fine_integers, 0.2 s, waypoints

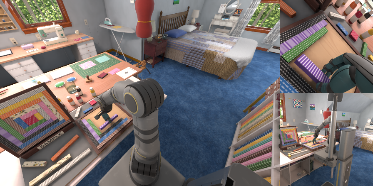R 395 -30 61, -39 0 -92, 92 1 -39, 18, tips 13 24 104, 20 54 105, 6 55 105. Base. Camera -4 99 670, 49 -52 -70, -73 -69 0
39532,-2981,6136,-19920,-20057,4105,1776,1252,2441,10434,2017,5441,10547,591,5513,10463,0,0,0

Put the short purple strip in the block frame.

39454,-3131,4832,-19975,-19776,4169,293,1367,3516,10145,1920,4778,10364,557,5046,10299,-4,-19,-1
